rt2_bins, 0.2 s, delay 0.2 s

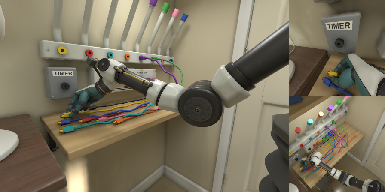R 699 -218 806, 17 66 -73, 95 -30 -6, 7, tips 15 29 124, 16 58 125, 7 44 65, -10 42 58, -22 41 52. Base. Camera 258 113 979, 40 -90 -20, -91 -41 3

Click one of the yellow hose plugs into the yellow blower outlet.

0 128 128 133 128 128 128 255 128 128 128 128 128 128 128 128 128 128 128 128 128 129 127 128 128 128
